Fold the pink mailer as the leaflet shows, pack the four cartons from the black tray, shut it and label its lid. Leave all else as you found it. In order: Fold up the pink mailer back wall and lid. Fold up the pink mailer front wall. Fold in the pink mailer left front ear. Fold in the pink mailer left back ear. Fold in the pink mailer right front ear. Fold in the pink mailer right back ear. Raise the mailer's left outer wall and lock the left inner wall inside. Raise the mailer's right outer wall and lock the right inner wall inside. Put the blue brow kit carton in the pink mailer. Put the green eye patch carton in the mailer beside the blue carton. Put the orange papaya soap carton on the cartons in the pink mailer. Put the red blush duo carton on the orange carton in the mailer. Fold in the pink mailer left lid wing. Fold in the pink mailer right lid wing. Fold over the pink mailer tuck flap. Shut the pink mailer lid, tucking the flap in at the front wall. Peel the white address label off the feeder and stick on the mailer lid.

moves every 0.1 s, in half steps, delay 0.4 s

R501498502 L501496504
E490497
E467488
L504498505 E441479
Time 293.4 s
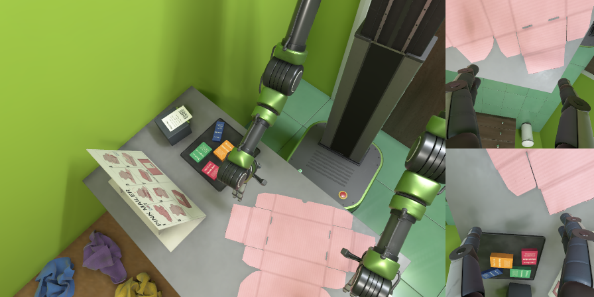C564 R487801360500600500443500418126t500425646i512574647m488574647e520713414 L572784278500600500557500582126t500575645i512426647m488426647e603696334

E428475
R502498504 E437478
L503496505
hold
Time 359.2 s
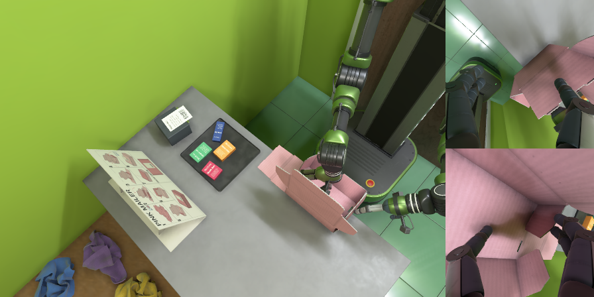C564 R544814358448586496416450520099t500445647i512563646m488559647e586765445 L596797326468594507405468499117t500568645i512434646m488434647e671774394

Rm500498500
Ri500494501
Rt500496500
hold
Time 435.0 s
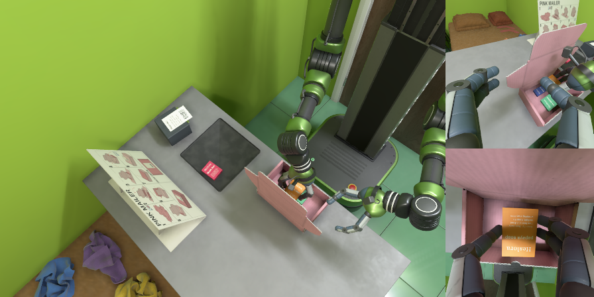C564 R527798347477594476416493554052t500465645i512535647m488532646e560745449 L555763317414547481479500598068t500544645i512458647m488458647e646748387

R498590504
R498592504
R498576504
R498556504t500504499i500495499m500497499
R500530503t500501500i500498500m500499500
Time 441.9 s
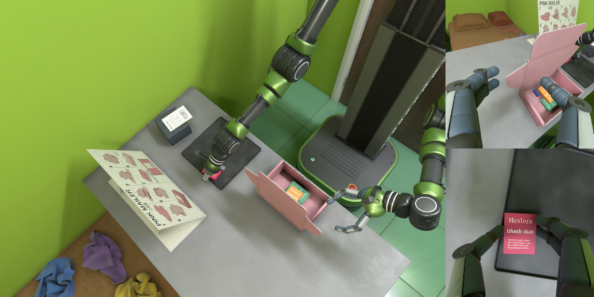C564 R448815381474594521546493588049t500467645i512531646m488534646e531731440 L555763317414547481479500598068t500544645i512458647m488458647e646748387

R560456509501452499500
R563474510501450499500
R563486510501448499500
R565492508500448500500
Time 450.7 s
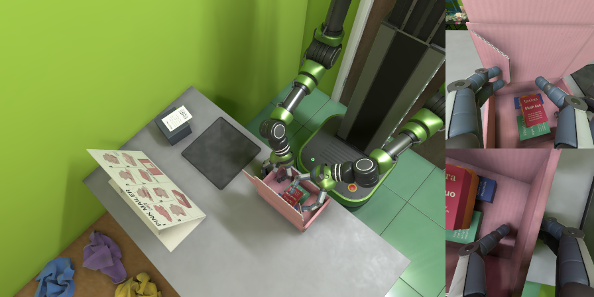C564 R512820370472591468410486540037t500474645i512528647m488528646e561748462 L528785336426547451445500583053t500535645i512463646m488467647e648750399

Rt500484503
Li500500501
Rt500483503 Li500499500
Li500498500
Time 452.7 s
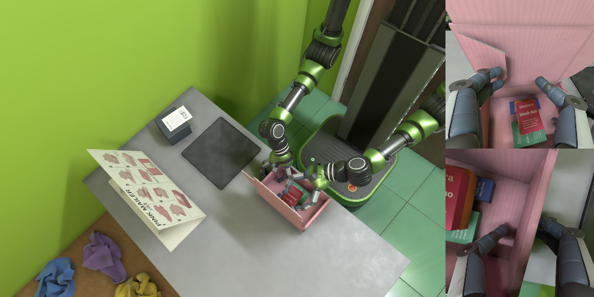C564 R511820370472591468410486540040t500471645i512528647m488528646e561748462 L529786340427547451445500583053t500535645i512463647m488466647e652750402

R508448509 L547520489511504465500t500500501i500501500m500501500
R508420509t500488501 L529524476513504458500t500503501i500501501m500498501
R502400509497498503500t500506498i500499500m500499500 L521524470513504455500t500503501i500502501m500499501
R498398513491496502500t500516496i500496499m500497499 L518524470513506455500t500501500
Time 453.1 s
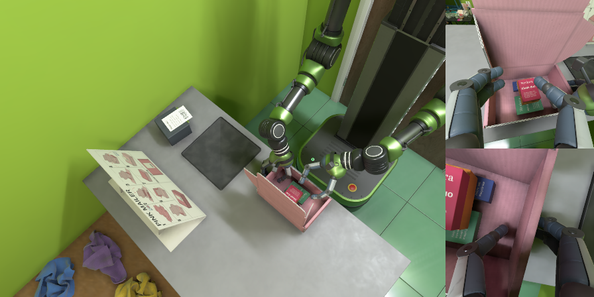C564 R511819370472591468410486540042t500469646i512528647m488528646e561748463 L544786348429551452445502584045t500531645i512467646m488469646e663749410

R487410515481492504500t500495497i500504500m500504500 L517526471513506455500t500499500i500501500m500501500
R475432515470488503500t500498499 L515526469513506455500t500494499i500503499m500505499
R466452513462486503500t500501500i500508501m500507501 L514528468513504455500t500498500i500502500m500502500
R461468511457484504500i500505500m500505500 L511528468513504455500t500492498i500507499m500507499
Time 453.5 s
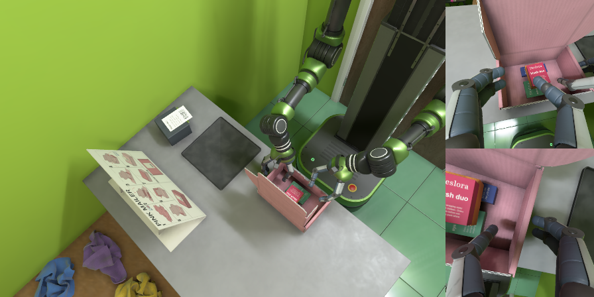C564 R512808371471591469410485540054t500457647i512528647m488528646e564749466 L549790344441569458448508585045t500532645i512469647m488469647e657750406

R460476510456484505500t500504500i500505500m500506500 L510524472511504462500t500501500i500501500m500499500
R459480508456484505500 L508514482m500499500
R460480510455484504500t500496500i500505500m500505500 L506506492505502487500
R460480510455482504500m500504500 Lt500502501
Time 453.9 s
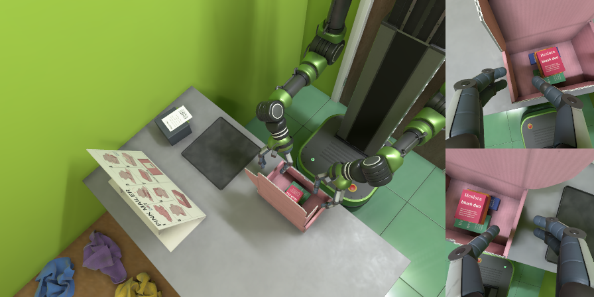C564 R508796373473584453407490536055t500460646i512532647m488532647e565749470 L552795339459584465454513588039t500528645i512471646m488472646e647750398

R460482510455482504500t500495500i500506500m500505500 L501498501
R459482508455482504500
R463484507460486504500
hold
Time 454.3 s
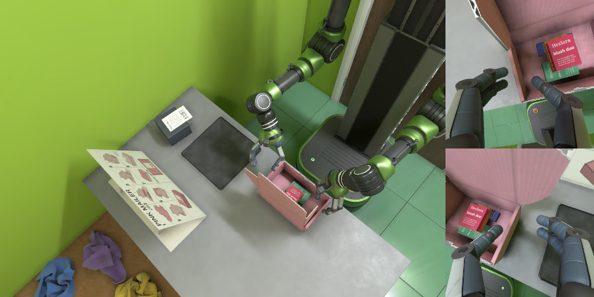C564 R502793374476569432404496529059t500461646i512537647m488537647e565749472 L553798336470591470457516589039t500529645i512472646m488472646e642749394

R489494502
hold
R501498501
hold
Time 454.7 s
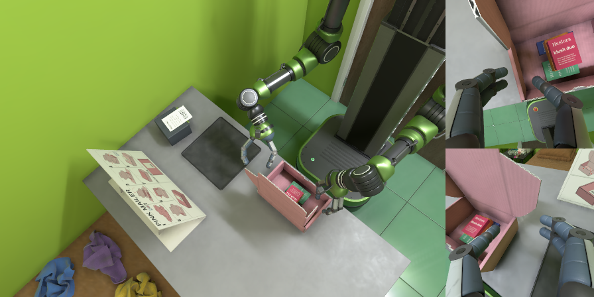C564 R495790374482550415402500520067t500458646i512542647m488541647e560749471 L553798336471591470457516589040t500529646i512472646m488472646e642749393

hold
hold
L503498503
R503500500 L504498504
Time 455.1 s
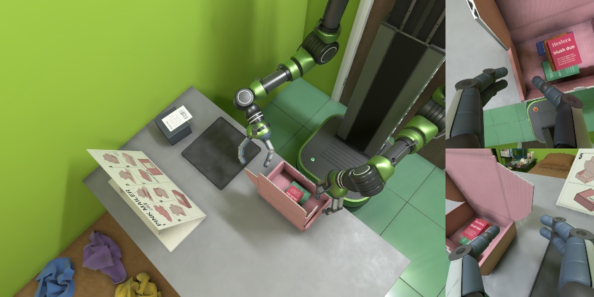C564 R494789375483547414402500520067t500457646i512542647m488541646e560749470 L553798336471591470457516589040t500529646i512472646m488472646e642749393

hold
hold
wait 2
R487494482 L499526496
R472490464 L496552490
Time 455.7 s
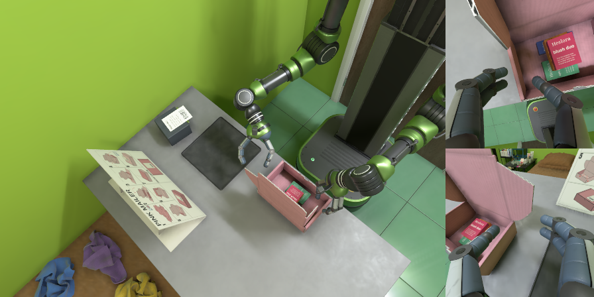C564 R494789374483547414402500520067t500457646i512542647m488541646e560749470 L553798336471591470457516589040t500529646i512472646m488472646e643749394

R461484446 L492574486
R461484440 L492582483
R478488447 L491582484
R500490456 L492578486
R520494468 L496562493
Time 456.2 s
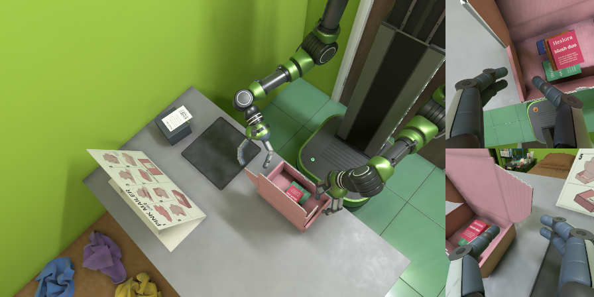C564 R492789371483547414402500520067t500457646i512542647m488541646e555748467 L553803336471591470458516589040t500529646i512472646m488472646e642749393

R531496471 L500548497
R534498474 L501534501
R536498477t500501500i500499500m500499500 L500528503
R537498496499504501500 L501526501
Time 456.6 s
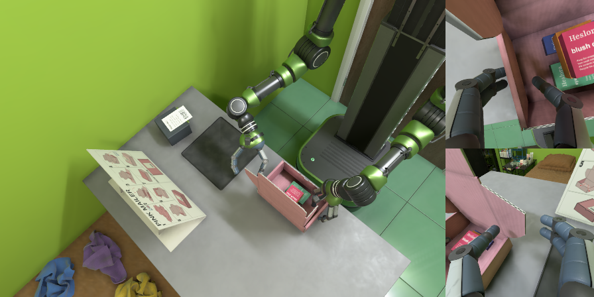C564 R488787363483548414402500520067t500457646i512542647m488541646e551746463 L551816333471591470458515589040t500529646i512472646m488472646e639748390

R540500517500510500500 L503524500499498499500
R544504533500516500500t500504500i500497500m500497500
R550502536500520500500t500505500i500496500m500496500 Lt500505502
R556502528500524500500t500506499i500495500m500495500 Lt500506503
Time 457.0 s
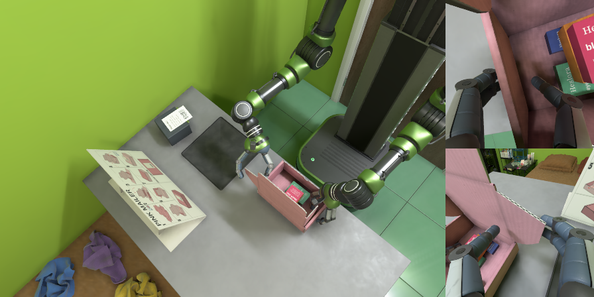C564 R494787359483547414402500520067t500458646i512542647m488541647e554747463 L550820333469591470458515589037t500527644i512472646m488472646e638747389

R562502514500528500500t500503500i500498500m500496500
R562500497500530500500t500503500i500498500m500495500 Lt500507503
R562496481500530500500t500500499i500500499m500496500 Lt500507503
R556492467497526500500t500501500i500499500m500495500 Lt500508503
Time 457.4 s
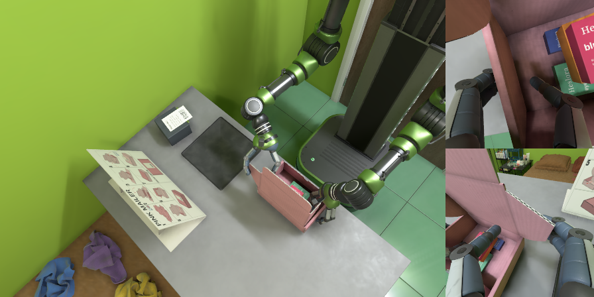C564 R501787364475547416404500528061t500461646i512539647m488540647e564749471 L550820333469591471457514589036t500526644i512472646m488472646e638747389

R548490455497520500500 Lt500509504
R537492446499514501500t500505500i500493500m500491499
R528492439500510500500 Lt500510504
R518496434t500505499i500491499m500493499
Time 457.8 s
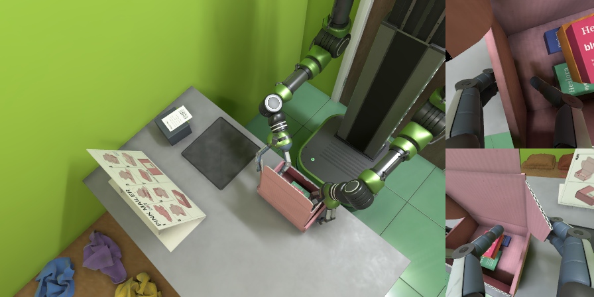C564 R510787363462548421410500543058t500464645i512538646m488541647e573750479 L550820333469591471457514589037t500526644i512472646m488472646e638747389

R510496431500504500500t500497500i500494499m500500501 Lt500511503
R498500431500504500500i500493500m500502501 Lt500511503
R494502437t500496501i500493500
R514504476500502500500i500493500m500501500 Lt500512503
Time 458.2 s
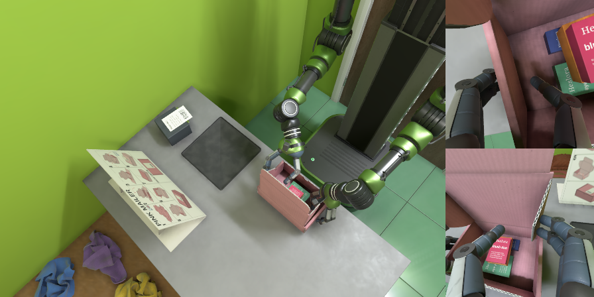C564 R515786356455547424414500551051t500468645i512540647m488533646e572750477 L550820333469590471457514589037t500527645i512472646m488472646e638747389

R540502523i500494500
R560500567 Lt500512503
R566496595501498501500 Lt500512503
R555486601505496506500 Lt500512503
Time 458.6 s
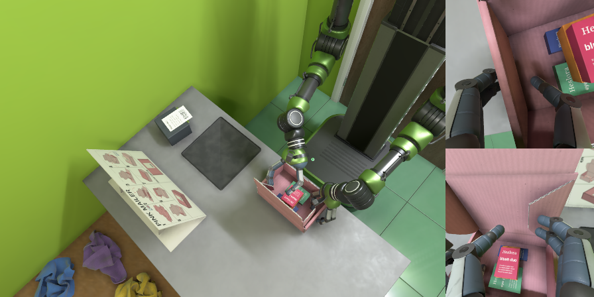C564 R516786346453547425415500553052t500465645i512535647m488534647e569750471 L550820333469590471457514589038t500527645i512472646m488472646e638747389

R543476594512492513500t500501500i500501500m500499500
R524466565519486521500i500502500
R509462533526482528500 Lt500513502
R494460505530480532500
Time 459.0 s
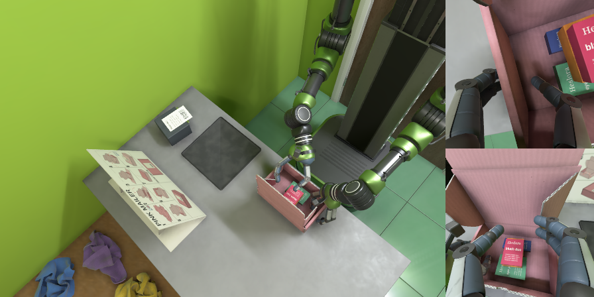C564 R525785356453547425415499553051t500465646i512531647m488534647e576750485 L550820333469590471457513589039t500528646i512472646m488472646e638747389

R488460492531478534500t500501500
R485458487531478534500 L501526501
R485458487531478534500i500499500m500499500 Lt500513503
R485456487533478535500i500499500
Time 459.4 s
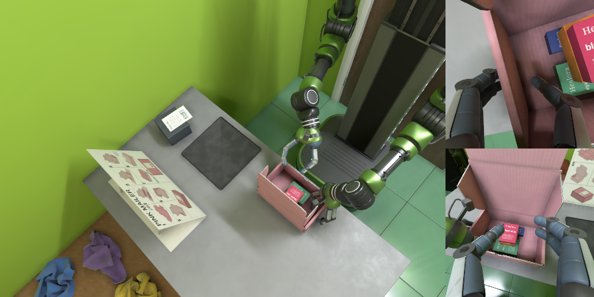C564 R529780367453549427412484545050t500465646i512532647m488533647e579749491 L550820333469590471457514589039t500528646i512472646m488472646e638747389

R485458487533478535500t500501500
R484458485533480535500
R485458484531480534500m500499500
R485456484531480534500t500501500 Lt500514503
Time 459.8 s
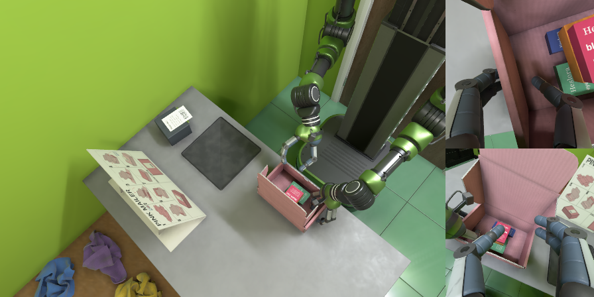C564 R528773365452552429413461530049t500466646i512532647m488533647e576750485 L550820333469590471457514589039t500529645i512472646m488472646e638747389

R486458485531478534500t500501500i500499500m500498500
R486458485531478534500
R486458485531478534500t500501500
R485456484531478534500
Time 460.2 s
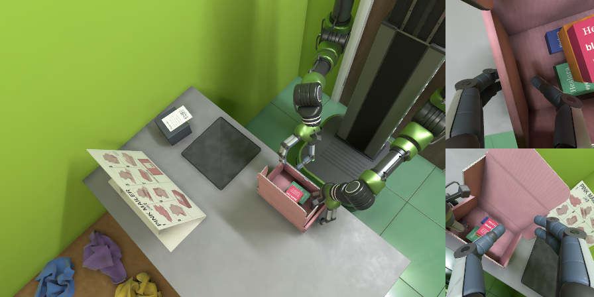C564 R525765363449555433422438508048t500467646i512532647m488532647e572750476 L550820333469590471457514589039t500528645i512472646m488472646e638747389

R482456481531478534500t500501500i500499500m500498500
R480456475531478534500m500499500
R476458468531480534500
R470460459527482529500 Lt500514502
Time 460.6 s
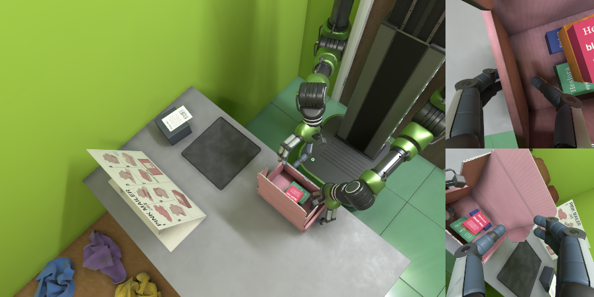C564 R524759361447556436434426490046t500468646i512531647m488531647e569749467 L550820332469590471457514589039t500529645i512472646m488472646e638747389

R465466451522486523500
R461474443515490516500
R458482440 Lt500515502
R457486439504498504500 Lt500514503
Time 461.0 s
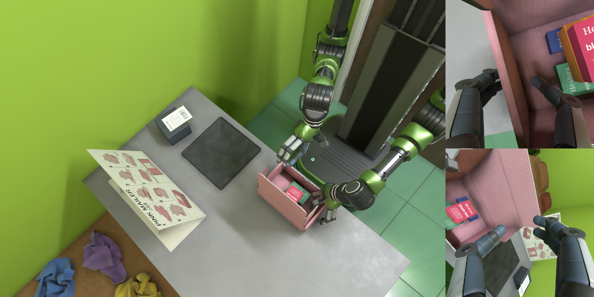C564 R520752357444556439451418470045t500468646i512530647m488530647e566747456 L550820332469590471457514589039t500529646i512472646m488472646e638747389

R460490442
R471494456 Lt500514503
hold
R492500491
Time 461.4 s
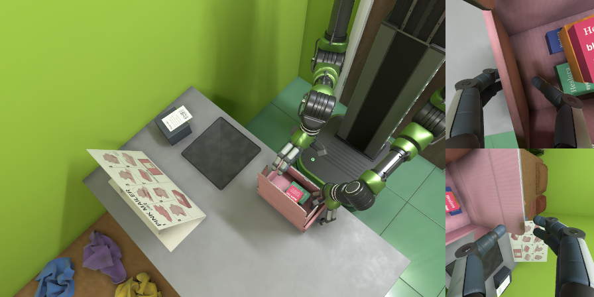C564 R515748348442556441461417460045t500468646i512530647m488530647e562743445 L551820332469590471457514589040t500529645i512472646m488472646e638747389

hold
hold
hold
hold
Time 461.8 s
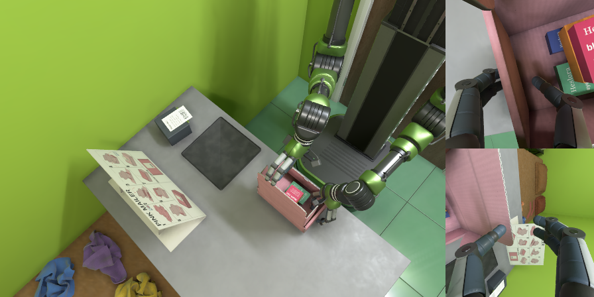C564 R510747342442556441461417460045t500468646i512530647m488530647e560741440 L551820332469590471457513589040t500529645i512472646m488472646e638747389

R496502498
hold
R493502498
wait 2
R497502500
hold
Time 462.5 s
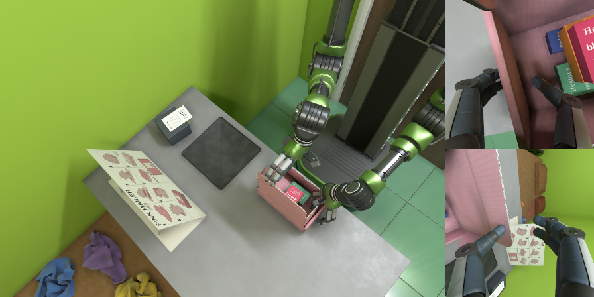C564 R510747342442556441461417460045t500468646i512530647m488530647e560741440 L551820332469590471457513589040t500529645i512472646m488472646e638747389

R500504500t500503500i500497500m500498500
R499516499503500497500t500505499i500497499m500496499
R497534497504500496500t500502500i500498500m500497500
R494548497506500495500t500504499i500497499m500496499
R494554497507500493500t500511497i500491498m500491498 Lt500514503
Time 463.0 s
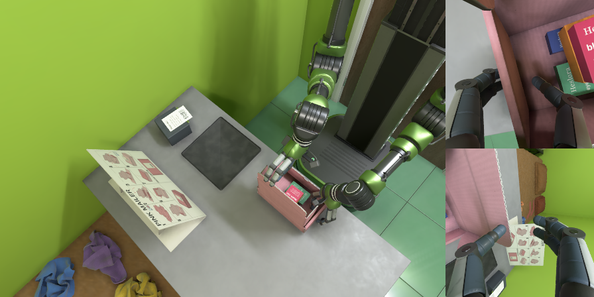C564 R510747342442556441461417460044t500469646i512530647m488530647e559741440 L551820332469590471457513589040t500529645i512472646m488472646e638747389

R496554498507500493500t500504500i500496500m500496500
R496550498507498493500t500503501i500497501m500496501
R499544499507498493500t500500502i500498501 Lt500514503
R499534499507500493500t500504499m500497499
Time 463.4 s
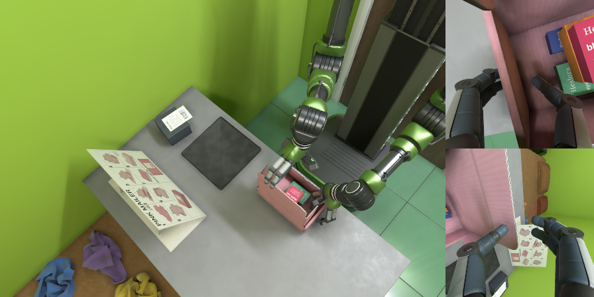C564 R510753341444559442459419458034t500474645i512526646m488525646e559741440 L551820332469590471457513589040t500529645i512472646m488472646e638747389

R500522500t500501500i500499500m500498500
R501512504t500503499i500498500m500497499 Lt500514503
R503506506t500510497i500492498m500492498
R503502506t500503500i500496500m500496500
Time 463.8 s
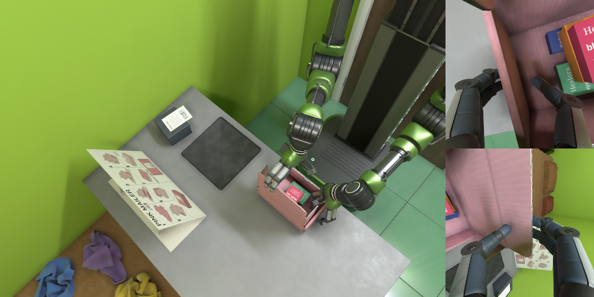C564 R509760341446563444456423454026t500478645i512522646m488521647e559741440 L551820332469590471457513589040t500529645i512472646m488472646e638747389

R503502506t500502502i500496501m500497501
R504502504t500500502i500498501m500503501
Rt500502501i500496500
Rt500509496i500493497m500492497
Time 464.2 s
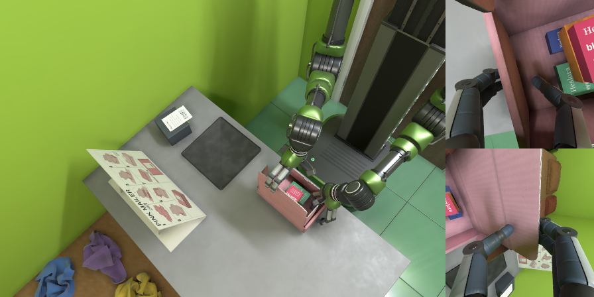C564 R510762342446564445455424453014t500485643i512517645m488516645e559741440 L551820332469590471457513589040t500529646i512472646m488472646e638747389

Rt500518491i500485494m500483494
Rt500524486i500480491m500478491
hold
R501504504496500504500t500519490i500483492m500483492 Lt500515503
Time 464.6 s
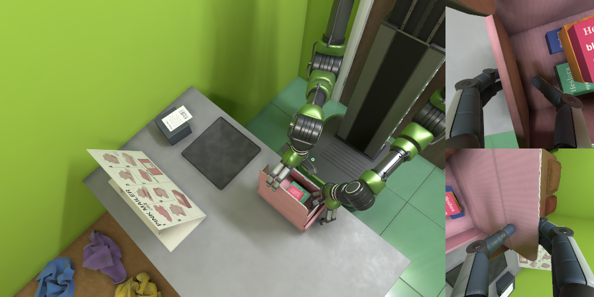C564 R511762343446564445455424453013t500486645i512515646m488517646e559741441 L551820332469590471457513589040t500529646i512472646m488472646e638747389

R513510518487500512500i500483492m500483492
R524518529477500522500t500517492
R526526531471500527500m500482492
R519532523468498530500
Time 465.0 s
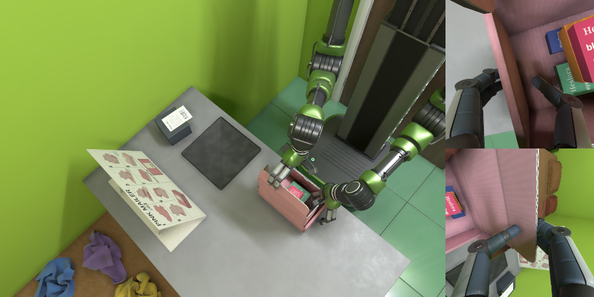C564 R511762343447565445455424453000t500493641i512510644m488510644e560741441 L550820332469590471457513589040t500529646i512472646m488472646e638747389

R511536515466498531500t500514493i500481491m500480491
R505540509468500533500
R503542506468500533500t500510495i500479489m500478489 Lt500514503
R501546504468500533500
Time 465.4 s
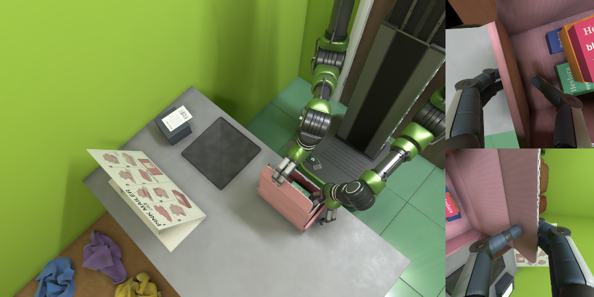C564 R515764347439549438466413465000t500495640i512511645m488511645e565746454 L551819332468590471457514589040t500529646i512472646m488472646e638747389

R501548504468498533500t500507498i500478489m500477488
R498552504468498533500
R496554501469500531500
R493552498469500531500 Lt500514502
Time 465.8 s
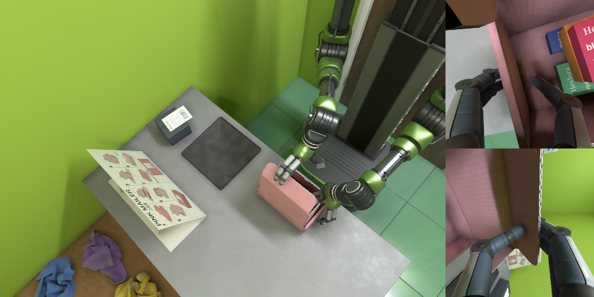C564 R516767348432525431483403482000t500499638i512511645m488511645e570749466 L551819332468590471457514589040t500529646i512472646m488472646e638747389

R490548495468500530500
R493544495472498526500
R494536497482498516500t500511494
Lt500514501
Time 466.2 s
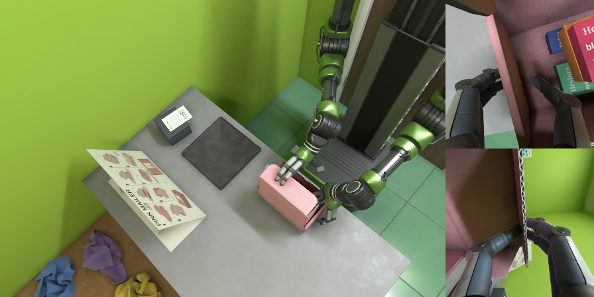C564 R516772348430498429501400501000t500496641i512511645m488510645e571750472 L551819332468590471457514589040t500529646i512472646m488472646e638747389

R497518500
R497514500
hold
Rt500511494i500482491m500480489
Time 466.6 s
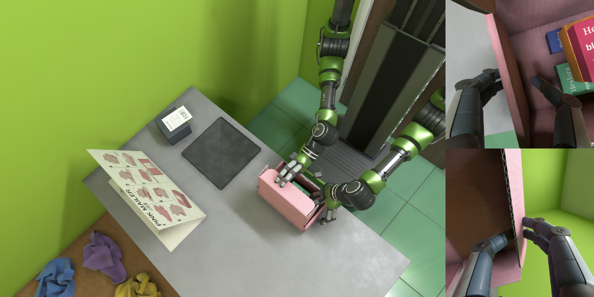C564 R515775347432481430513402514000t500495642i512510645m488510645e571750471 L551819332468590471457514589040t500529646i512472646m488472646e638747389

R498500504509500492500t500506497i500486493m500483491
R500486508518502484500t500503499i500488495m500486493 L501524504
R501472510525502477500t500501500i500489495m500487494 L505500509
R501466507528502471500t500501500i500491496m500489495 L512468513
R498464504529500470500t500504500i500491497m500489496 L516436520
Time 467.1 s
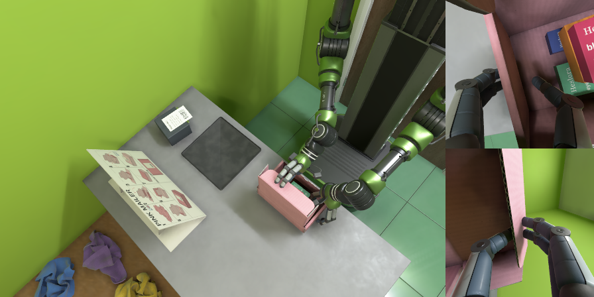C564 R515776347432480430514402514000t500494642i512510645m488510645e571750471 L550820332469590471457514589040t500529645i512472646m488472646e638747389

R499460501529500470500t500505499i500494498m500492497 L519408521497500497500t500509500i500495500m500495500
R503468503521498478500 L525394512501498499500t500505498i500487500m500486500
R504480502513498488500t500507498m500492497 L533396497506492500500t500502498i500486500m500485500
L538412465514482501500t500500499m500489500
